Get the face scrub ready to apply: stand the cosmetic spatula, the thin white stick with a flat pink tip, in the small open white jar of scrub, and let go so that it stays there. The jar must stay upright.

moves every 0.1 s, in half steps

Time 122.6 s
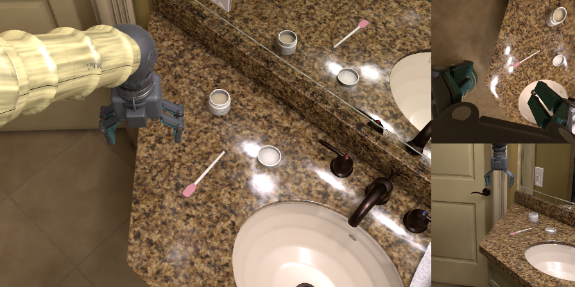C559 R467698375500600500600500504112e433566287

hold
R511506507500504500500
R528518517500512500475
R546536527500520500500
R561552535500526500460
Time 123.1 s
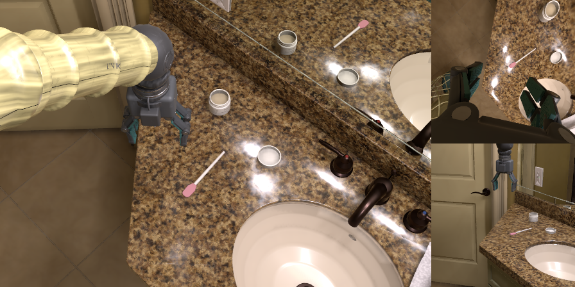C559 R475703379500600500600500493083e435570292

R565564538500530500464
R563572537500532498460
R559580535502532498480
R554582534502532498500
R552586530502532500500
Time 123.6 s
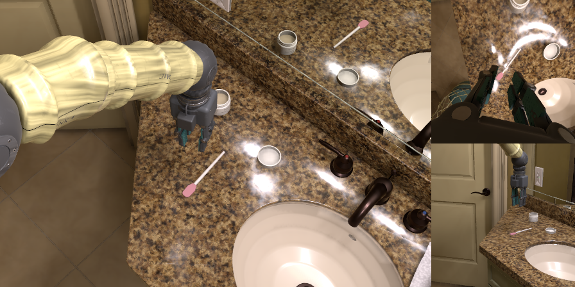C559 R492725389500600500593500463031e442589309

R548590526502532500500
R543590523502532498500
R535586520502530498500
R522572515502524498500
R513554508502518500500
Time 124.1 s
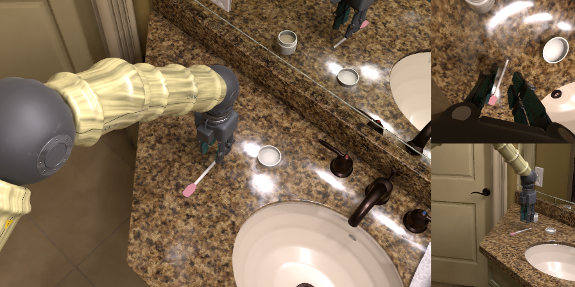C559 R502746395500600500581500441031e447610321

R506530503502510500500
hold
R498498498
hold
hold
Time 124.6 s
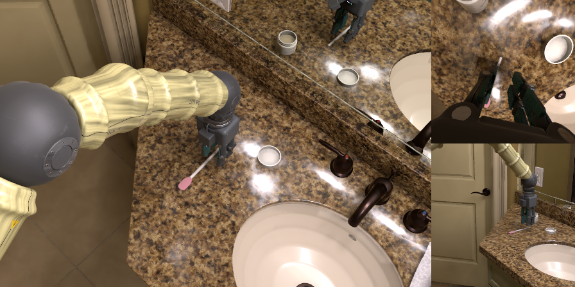C559 R503750395500600500578500438031e448614323

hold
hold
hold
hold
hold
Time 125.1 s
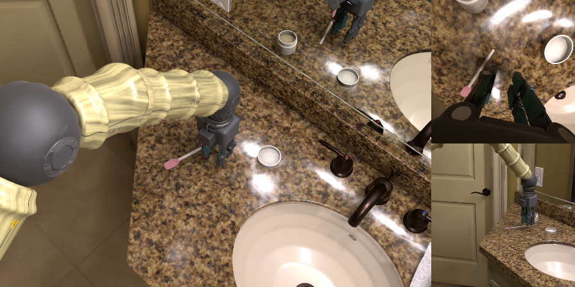C559 R503750395500600500578500438031e448613323

R490498515500508500500
R481500528498516500500
R480502531498522500500
R483502526500526500500
R488504518500530500500
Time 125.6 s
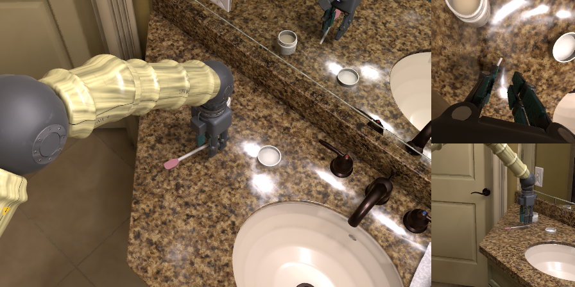C559 R499751402500600499565500424031e443617327

R490506515500530500500
R490516515500522500500
R491524511500514498500
R495526505
R496520502502502500500
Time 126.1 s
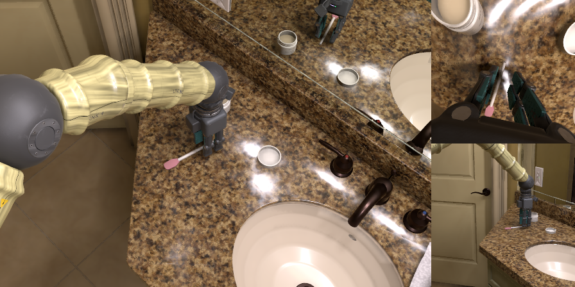C559 R497756405500600499553499415031e439622332

R498514500
R500510498
R498506498
R498506500
hold
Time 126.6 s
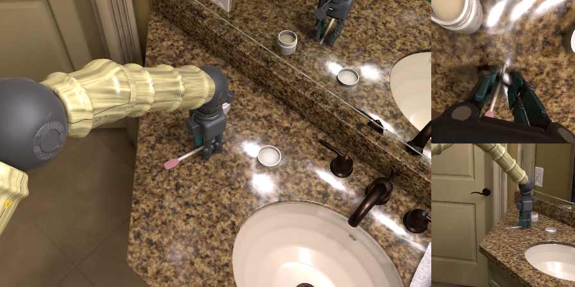C559 R497759405500600500553500415031e440625332

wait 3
R498500498
hold
hold
R500500500
hold
hold
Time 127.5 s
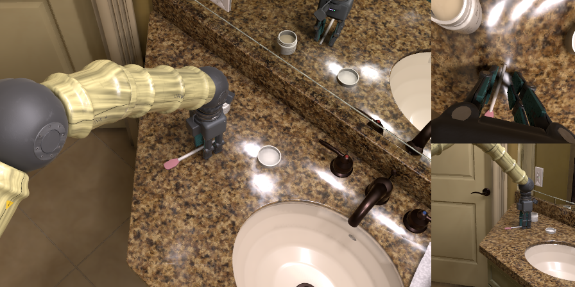C559 R497759405500600500553500415032e440625332

hold
R500502498
hold
hold
R498502500498500500475
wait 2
R500502498
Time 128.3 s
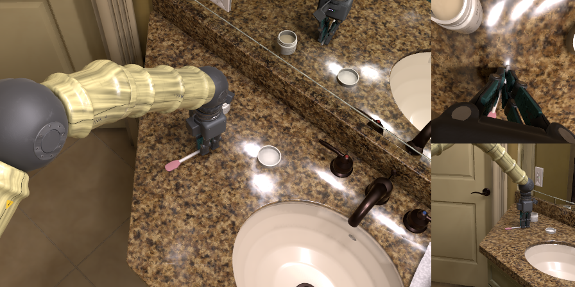C559 R497760405500600499553500415007e440625333

hold
hold
R502482498502506498497
R508460497505510491500
R516440502508516485500
R525434507509522479500
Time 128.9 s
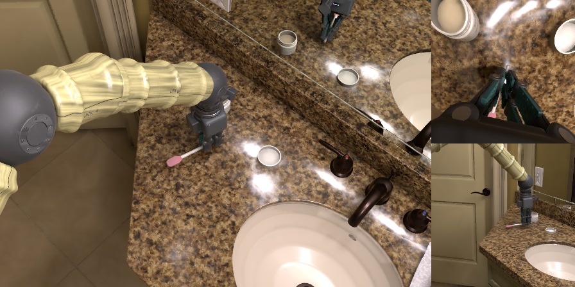C559 R499753405506600503546500411006e436619332

R532436516511522476500
R539444525509522477500
R546448533509524475500
R547450537507524475500
R545452541505524475500
